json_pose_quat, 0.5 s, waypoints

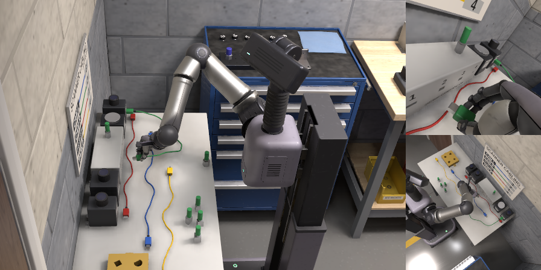R 469 -142 75, 33 8 -94, 23 -97 0, 15, tips 12 26 104, 20 52 105, 6 53 105, -8 36 47. Base. Camera 393 1214 1311, -8 -76 -64, -100 6 5
{"arm": {"position": [0.469, -0.142, 0.075], "rotation": [0.020, -0.978, -0.116, -0.172], "gripper": 0.015, "thumb": [0.012, 0.026, 0.104], "index": [0.020, 0.052, 0.105], "middle": [0.006, 0.053, 0.105], "ring": [-0.008, 0.036, 0.047]}, "base": [0.000, 0.000, 0.000]}

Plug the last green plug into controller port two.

{"arm": {"position": [0.477, -0.157, 0.051], "rotation": [0.000, -0.985, 0.000, -0.175], "gripper": 0.001, "thumb": [0.015, 0.045, 0.097], "index": [0.019, 0.042, 0.101], "middle": [0.005, 0.044, 0.101]}}
